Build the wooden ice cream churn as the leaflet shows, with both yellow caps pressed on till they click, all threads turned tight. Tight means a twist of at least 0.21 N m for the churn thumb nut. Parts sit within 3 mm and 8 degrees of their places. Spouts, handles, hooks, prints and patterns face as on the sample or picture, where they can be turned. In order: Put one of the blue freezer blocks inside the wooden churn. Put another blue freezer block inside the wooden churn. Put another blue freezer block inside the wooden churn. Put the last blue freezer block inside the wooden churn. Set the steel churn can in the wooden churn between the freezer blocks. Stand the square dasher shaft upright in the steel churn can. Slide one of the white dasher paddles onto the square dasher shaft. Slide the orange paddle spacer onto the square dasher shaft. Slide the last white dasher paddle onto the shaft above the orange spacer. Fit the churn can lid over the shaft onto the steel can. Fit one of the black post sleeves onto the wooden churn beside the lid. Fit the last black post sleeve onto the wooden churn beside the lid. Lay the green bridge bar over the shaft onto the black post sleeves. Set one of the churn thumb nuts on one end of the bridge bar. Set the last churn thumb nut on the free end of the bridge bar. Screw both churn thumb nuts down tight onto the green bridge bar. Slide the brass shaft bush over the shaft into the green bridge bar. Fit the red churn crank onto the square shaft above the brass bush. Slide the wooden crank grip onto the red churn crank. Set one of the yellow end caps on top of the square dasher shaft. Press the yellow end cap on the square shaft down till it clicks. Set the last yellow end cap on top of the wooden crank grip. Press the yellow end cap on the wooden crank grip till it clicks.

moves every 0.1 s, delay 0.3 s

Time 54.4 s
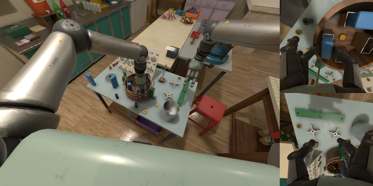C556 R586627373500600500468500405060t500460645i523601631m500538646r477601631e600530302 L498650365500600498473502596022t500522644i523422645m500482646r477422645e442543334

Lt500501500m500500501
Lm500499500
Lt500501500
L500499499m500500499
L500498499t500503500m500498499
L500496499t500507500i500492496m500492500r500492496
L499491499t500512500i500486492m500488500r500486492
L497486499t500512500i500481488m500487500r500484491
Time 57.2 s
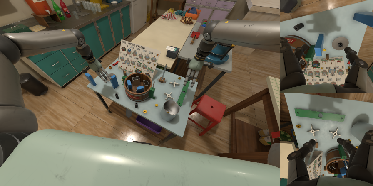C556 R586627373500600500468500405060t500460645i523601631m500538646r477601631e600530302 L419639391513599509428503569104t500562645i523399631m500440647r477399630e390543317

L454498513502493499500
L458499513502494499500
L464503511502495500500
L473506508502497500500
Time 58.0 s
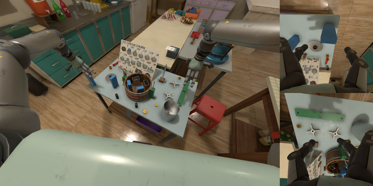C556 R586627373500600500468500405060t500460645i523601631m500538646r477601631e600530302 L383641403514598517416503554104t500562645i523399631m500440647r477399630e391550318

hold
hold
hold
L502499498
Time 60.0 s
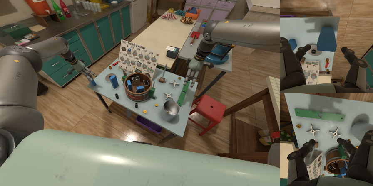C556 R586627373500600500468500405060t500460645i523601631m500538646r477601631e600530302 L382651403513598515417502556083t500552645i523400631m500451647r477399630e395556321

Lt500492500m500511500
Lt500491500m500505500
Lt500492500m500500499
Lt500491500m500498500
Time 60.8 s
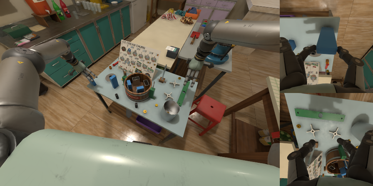C556 R586627373500600500468500405060t500460645i523601631m500538646r477601631e600530302 L382653403513598516417502556054t500537645i523400631m500465647r477399630e396558321

L503481498t500476494i500505504m500533488r500507505
L505474498500499500500t500474493i500504503m500535487r500506505
L510466498500497500500r500507505
L516461498500495500500i500502501r500507504
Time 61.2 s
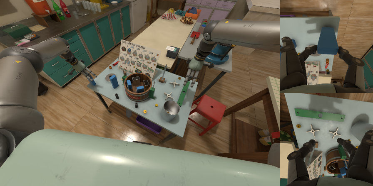C556 R586627373500600500468500405060t500460645i523601631m500538646r477601631e601530302 L383650403513598515417502556050t500538645i523407637m500470646r477403634e395557321

L524459497500494500500
L531461497500494500500t500476494i500501501m500535487r500504502
L536464498500493500500i500504502r500506503
L541467498499492500500
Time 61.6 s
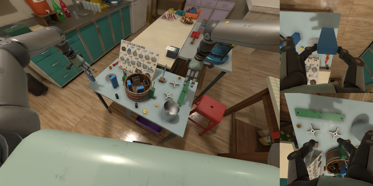C556 R586627373500600500468500405060t500460645i523601631m500538646r477601631e601530302 L387636403512598517414502552049t500537645i523411640m500470646r477412641e392549318

L544470498499491500500m500534487r500506503
L545473498500491500500i500504502r500504502
L546475497500491500500i500505502r500504501
L546476497500491500500e519485509
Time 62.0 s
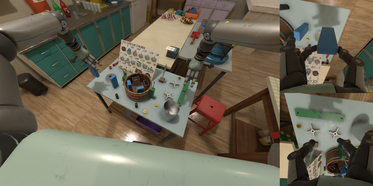C556 R586627373500600500468500405060t500460645i523601631m500538646r477601631e600530302 L403621403510598518409502542049t500537645i523415642m500470646r477418643e390540316

L547476498500491500500i500504502e524481510
L547476498500491500500e527481511
L547477498500490500500e530482511
L548477498500490499500e533480510
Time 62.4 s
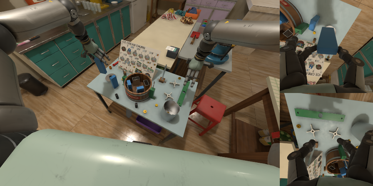C556 R586627373500600500468500405060t500460645i523601631m500538646r477601631e600530302 L423611402507598519404502528049t500537645i523420644m500470646r477423645e394535318

L547476498500490499500e535481509
L546476497500490500500e538481508
L547478497500490500500e542483508
L547479498500491500500e544487507
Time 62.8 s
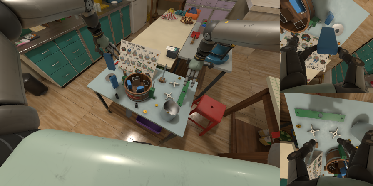C556 R586627373500600500468500405060t500460645i523601631m500538646r477601631e600530302 L443601402505598520401502514049t500537645i523421645m500470646r477423645e405526321

L547482498500491500500e547488505
L548486498500491500500e549492504
L547495497500491500500e547501506
L544506497500492500500
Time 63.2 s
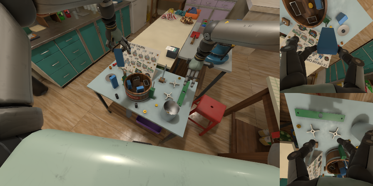C556 R586627373500600500468500405060t500460645i523601631m500538646r477601631e600530302 L464592402502598520400502499049t500537645i523421645m500470646r477423645e421518324

L534521497500492500500
L524533498501492500500
L513542498501493500500
L504544498500494499500
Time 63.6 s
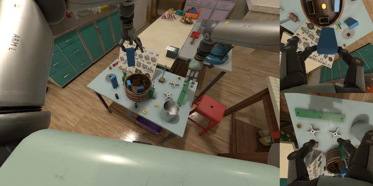C556 R586627373500600500468500405060t500460645i523601631m500538646r477601631e600530302 L484593402499598520401502485049t500537645i523421645m500470646r477423645e440517326

L499543497500496499500
L498539497500497500500
L499531497
L499521498
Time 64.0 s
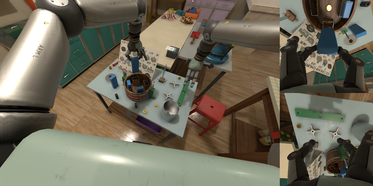C556 R586627373500600500468500405060t500460645i523601631m500538646r477601631e600530302 L489611401497598520403502475049t500537645i523421645m500470646r477423645e445527330

L499513498
L499507498
L499502498
hold
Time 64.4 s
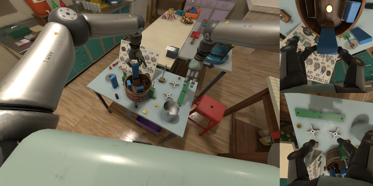C556 R586627373500600500468500405060t500460645i523601631m500538646r477601631e600530302 L489624401496598520404502473049t500537645i523421645m500470646r477423645e445535332

hold
hold
hold
hold
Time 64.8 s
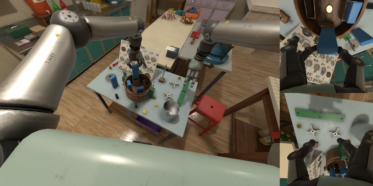C556 R586627373500600500468500405060t500460645i523601631m500538646r477601631e600530302 L489626401496598520404502473049t500537645i523421645m500470646r477423645e445537332

L497498499
hold
hold
hold
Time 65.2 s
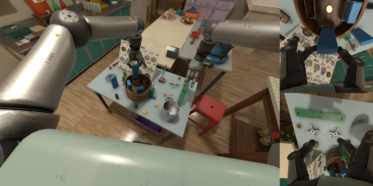C556 R586627373500600500468500405060t500460645i523601631m500538646r477601631e600530302 L489626401496598520404502473049t500537645i523421645m500470646r477423645e445537332

hold
hold
hold
L499502498
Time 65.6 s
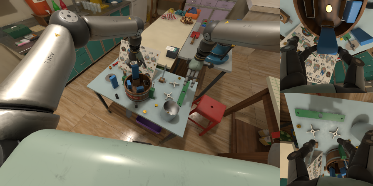C556 R586627373500600500468500405060t500460645i523601631m500538646r477601631e600530302 L489626401496598520404502473049t500537645i523421645m500470646r477423645e445537332

L500504497
L500505497
L499505498
L499507498
